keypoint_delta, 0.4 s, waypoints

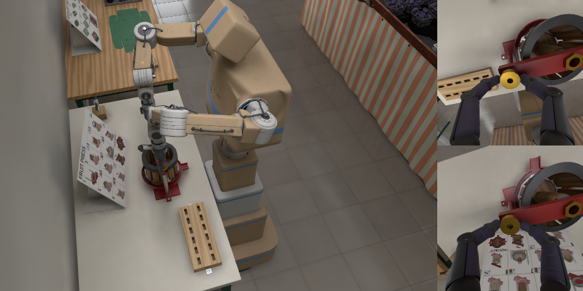R -291 1310 1189, 1 100 0, 1 0 -100, 31, tips 0 -24 146, 0 23 146. L -225 1310 968, 0 100 -1, -8 1 100, 31, tips 0 24 146, 0 -24 147. Base. Camera 1537, 1 77 64, 100 -1 0

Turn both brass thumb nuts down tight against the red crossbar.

R500500500527501472471501529t500510497i500487496 L500501499530499474470499528t500494498i500509497 B500500500
